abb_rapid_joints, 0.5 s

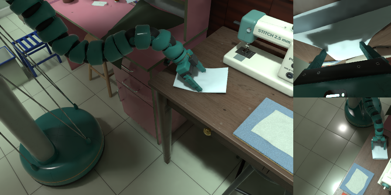R joints 34 8 13 21 9 -25 23, 533 -690 777, 33 -56 -76, 86 51 0, 105. Torso joints 678. Camera -72 -1095 1488, 40 52 -75, 72 -68 -9
MoveAbsJ [33.9,8.4,12.7,21.5,9.0,-24.8,23.1], vmax, fine, tool0;
g_MoveTo 105.1;
Set_torso [678.4];

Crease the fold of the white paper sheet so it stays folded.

MoveAbsJ [37.4,8.2,12.4,21.8,13.0,-24.6,21.5], vmax, fine, tool0;
g_MoveTo 94.6;
